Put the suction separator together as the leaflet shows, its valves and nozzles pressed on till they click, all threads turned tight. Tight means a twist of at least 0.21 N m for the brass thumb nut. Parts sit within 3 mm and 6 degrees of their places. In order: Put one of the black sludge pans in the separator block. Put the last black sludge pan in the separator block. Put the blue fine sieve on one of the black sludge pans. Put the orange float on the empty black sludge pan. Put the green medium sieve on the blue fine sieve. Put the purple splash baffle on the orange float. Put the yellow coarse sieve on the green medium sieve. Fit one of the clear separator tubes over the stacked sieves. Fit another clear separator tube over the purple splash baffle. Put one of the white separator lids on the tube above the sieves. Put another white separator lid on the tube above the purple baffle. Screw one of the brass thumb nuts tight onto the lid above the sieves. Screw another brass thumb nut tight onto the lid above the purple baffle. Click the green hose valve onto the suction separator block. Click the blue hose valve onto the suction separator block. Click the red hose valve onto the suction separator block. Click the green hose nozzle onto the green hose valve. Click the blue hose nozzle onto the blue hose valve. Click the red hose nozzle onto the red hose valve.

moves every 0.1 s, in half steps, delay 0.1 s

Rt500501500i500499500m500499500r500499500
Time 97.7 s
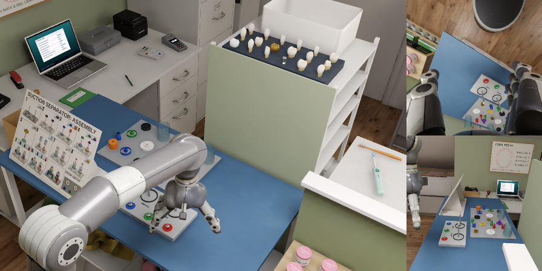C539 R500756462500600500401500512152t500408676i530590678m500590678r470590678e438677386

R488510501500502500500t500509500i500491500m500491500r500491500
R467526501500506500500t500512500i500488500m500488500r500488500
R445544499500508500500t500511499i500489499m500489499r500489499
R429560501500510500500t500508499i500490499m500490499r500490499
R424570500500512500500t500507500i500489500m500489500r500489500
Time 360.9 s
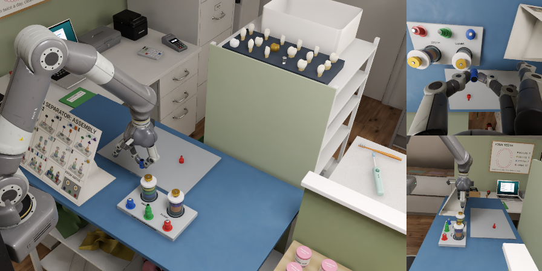C539 R457774543497600503418496557009t500482674i530600675m500515676r470595676e407636494

R459540417
R471570438
R482580464
R491566485
R497544495
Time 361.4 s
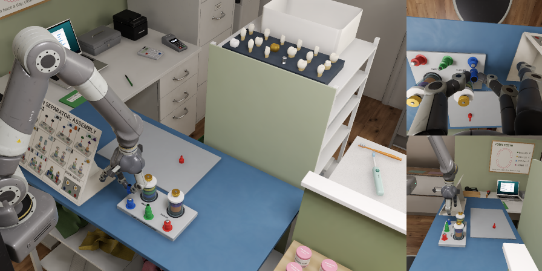C539 R450790529496600503418495556009t500482674i530600675m500515676r470595676e412638493

R499522498
R500510500
hold
hold
hold
R500508500499500498500
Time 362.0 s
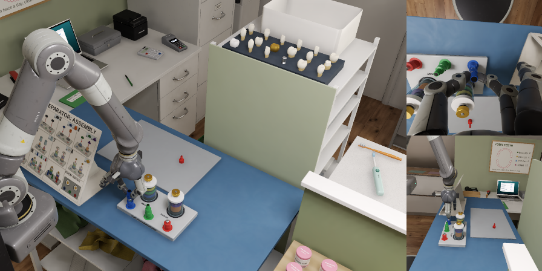C539 R450794529496600503418495556009t500482674i530600675m500515676r470595676e414639495

R500514500
R500518500499500498500
R500518500
R500520500
R500526500
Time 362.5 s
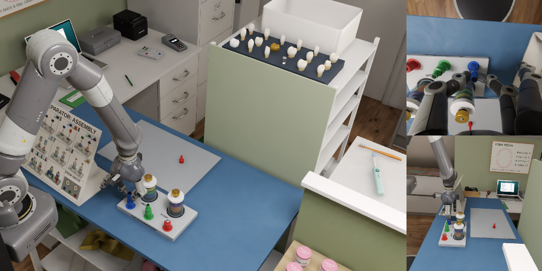C539 R450797529497600502418496557009t500482674i530600675m500515676r470595676e416641497

hold
Ri500499500m500469485
R499506498
R500498500i500498500
R500498500i500497501m500468484
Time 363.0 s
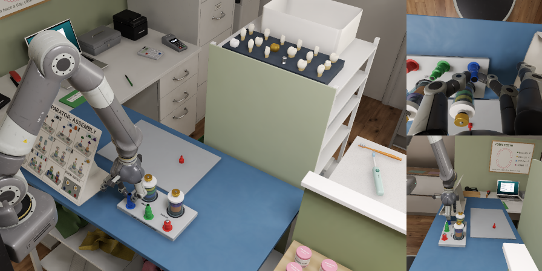C539 R450798529497600503418496557009t500482674i530598675m500515676r470595676e417641498

R500498500
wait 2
Rt500511496m500483493
Rt500501500i500501500m500499500
Rt500499500m500501500
Rt500497500m500502500
Rt500496499i500499500m500503499
Rt500495500i500507496m500505500r500509496
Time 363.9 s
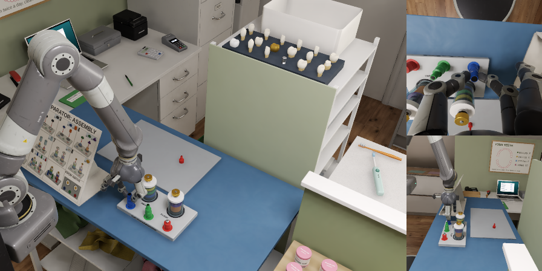C539 R450798529497600502418496557015t500479675i530597676m500518677r470595676e416641498

Rt500495501i500516491m500506501r500519490
Rt500496501i500517490r500519489
Rt500497501i500516489m500503501r500515490
Ri500514490r500511491
R500486500i500510492r500510492
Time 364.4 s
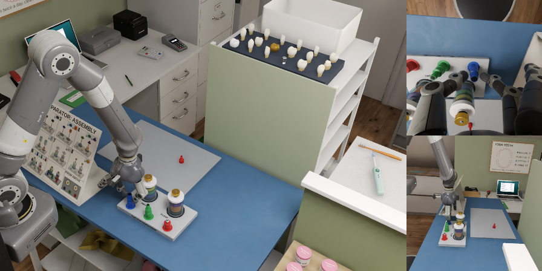C539 R450798529497600502418496557026t500474676i530616664m500524678r470616665e416641498

R499464498i500506495m500501500r500507494e469482488
R501438502t500499500i500503497
R506418510r500501499
R519420528r500503497
R536438551498500501500
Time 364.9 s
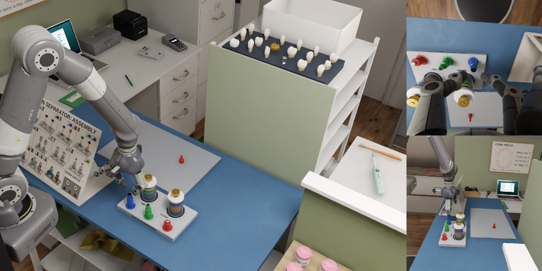C539 R451783530498600503418497556028t500473676i530624657m500525678r470622660e405635491

R548468571
R555500581497500499500
R557520585
R558524584
R556526583
